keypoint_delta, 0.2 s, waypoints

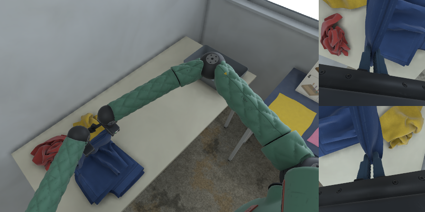R -269 985 560, -19 97 18, -71 -26 65, 7. L -370 983 452, -18 97 16, 71 24 -66, 8. Base. Camera 1219, 0 81 59, 100 1 0

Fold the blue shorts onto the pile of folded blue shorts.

R519508485495498505502500499 L518506484495500503502502497 B500500500
